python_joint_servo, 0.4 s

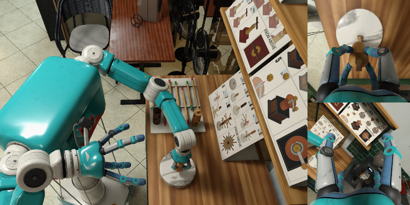R joints 80 74 -12 119 -94 72 -49, 422 -203 1489, 78 58 -24, 58 -81 -8, 126, tips 0 -73 123, 72 0 123, 0 72 123, -72 0 123. L joints 70 16 -54 64 64 -97 -59, 528 55 968, 0 0 -100, 41 91 0, 38, tips 0 26 123, 26 0 123, 0 -26 123, -26 0 123. Torso joints 526. Base. Camera 543 -461 2054, -17 59 -79, 95 31 2
right.servo_j([1.392, 1.286, -0.215, 2.079, -1.645, 1.261, -0.852])
right.gripper.move(0.126)
right.move_thumb(0.000, -0.073, 0.123)
right.move_index(0.072, 0.000, 0.123)
right.move_middle(0.000, 0.072, 0.123)
right.move_ring(-0.072, 0.000, 0.123)
left.servo_j([1.225, 0.272, -0.936, 1.117, 1.112, -1.691, -1.037])
left.gripper.move(0.038)
left.move_thumb(0.000, 0.026, 0.123)
left.move_index(0.026, 0.000, 0.123)
left.move_middle(0.000, -0.026, 0.123)
left.move_ring(-0.026, 0.000, 0.123)
torso.move(0.526)
base.move(0.000, 0.000, 0.000)

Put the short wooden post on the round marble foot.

left.servo_j([1.214, 0.273, -0.937, 1.115, 1.106, -1.693, -1.011])
left.gripper.move(0.023)
left.move_thumb(0.000, 0.010, 0.115)
left.move_index(0.002, 0.000, 0.111)
left.move_middle(0.000, -0.002, 0.111)
left.move_ring(-0.003, 0.000, 0.112)
